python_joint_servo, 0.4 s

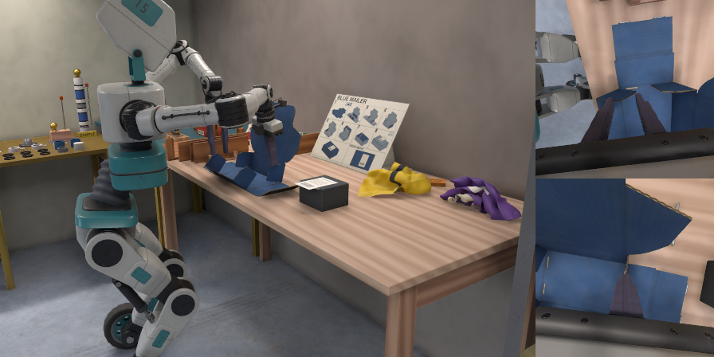R joints 100 42 -93 102 -87 80 -134, 502 -148 89, 19 14 -97, 26 -96 -9, 0. L joints 129 24 -118 119 -61 62 4, 352 58 97, 2 -9 -100, 97 25 0, 44. Torso joints 240. Base. Camera -41 -1755 536, 30 91 -29, 95 -31 -2
right.servo_j([1.746, 0.735, -1.626, 1.783, -1.522, 1.390, -2.339])
right.gripper.move(0.000)
left.servo_j([2.258, 0.424, -2.055, 2.070, -1.070, 1.081, 0.066])
left.gripper.move(0.044)
torso.move(0.240)
base.move(0.000, 0.000, 0.000)

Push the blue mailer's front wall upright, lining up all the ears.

right.servo_j([1.721, 0.726, -1.643, 1.768, -1.542, 1.366, -2.347])
left.servo_j([2.199, 0.433, -2.075, 1.957, -1.085, 1.113, -0.041])
torso.move(0.239)
base.move(0.000, 0.000, -0.001)
